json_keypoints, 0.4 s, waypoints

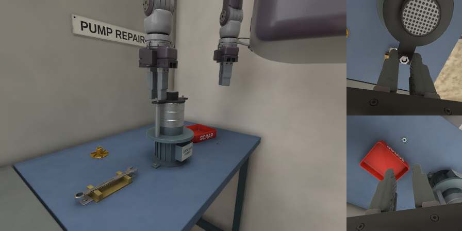R 311 -221 251, 1 0 -100, -64 77 -1, 26. L 386 74 217, 0 0 -100, -100 -8 0, 20. Base. Camera 56 447 276, 58 -79 -23, -80 -60 3
{"right": {"points": [309.5, -221.1, 370.9, 325.8, -238.5, 251.1, 296.4, -202.9, 250.8]}, "left": {"points": [385.8, 73.7, 337.4, 365.6, 72.1, 217.4, 405.9, 75.3, 217.4]}, "base": [0.0, 0.0, 0.000]}

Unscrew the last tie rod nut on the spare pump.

{"right": {"points": [309.7, -221.3, 370.8, 326.0, -238.7, 250.9, 296.6, -203.2, 250.6]}, "left": {"points": [385.8, 73.9, 336.8, 373.1, 89.8, 216.8, 398.4, 58.2, 216.8]}, "base": [0.1, 0.0, 0.000]}
